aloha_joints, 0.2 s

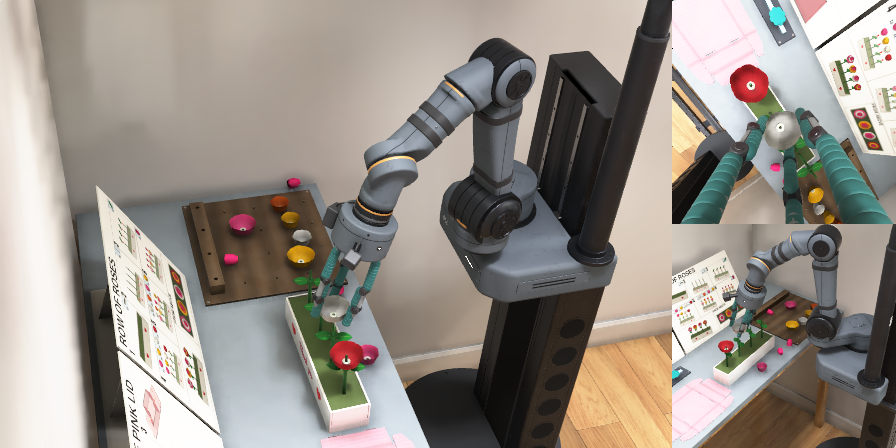R joints -52 35 -3 130 -14 41 87, 463 209 180, 30 6 -95, 93 20 31, 50. Torso joints 715. Base. Camera 821 1331 1332, -23 -74 -63, -96 27 5
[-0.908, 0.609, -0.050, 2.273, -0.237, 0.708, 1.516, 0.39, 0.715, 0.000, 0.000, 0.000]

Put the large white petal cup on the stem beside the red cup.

[-0.922, 0.610, -0.035, 2.272, -0.239, 0.692, 1.537, 0.37, 0.715, 0.000, 0.000, 0.000]
